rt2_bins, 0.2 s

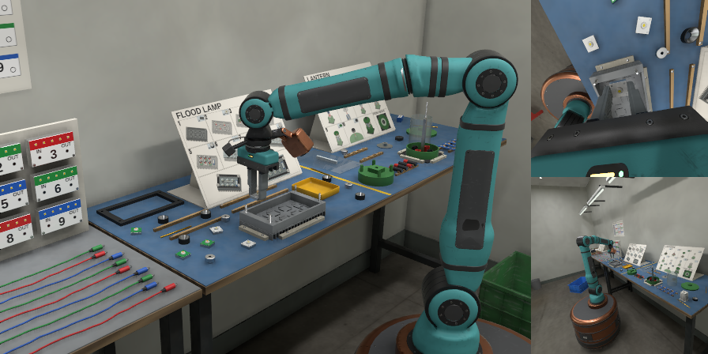R 497 288 111, -1 1 -100, 100 -9 -1, 27. Base. Camera -509 1401 730, 62 -70 -36, -75 -66 1

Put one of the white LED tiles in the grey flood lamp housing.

0 131 91 126 129 127 132 255 128 128 128
